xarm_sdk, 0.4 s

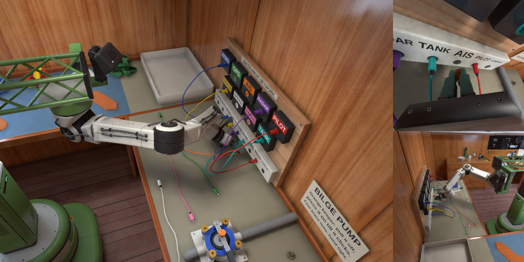R 984 -129 900, 74 -39 -54, 0 -81 59, 14. Base. Camera 453 -827 1865, 28 64 -71, 94 -34 5
arm.set_servo_cartesian([984.2, -128.5, 899.7, 132.5, -36.8, 33.3])
arm.set_gripper_position(123)
base.move(0.0, 0.0, 0.0)

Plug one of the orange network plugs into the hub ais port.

arm.set_servo_cartesian([989.7, -131.7, 896.1, 132.5, -36.8, 33.4])
arm.set_gripper_position(0)
base.move(0.2, -0.1, 0.0)
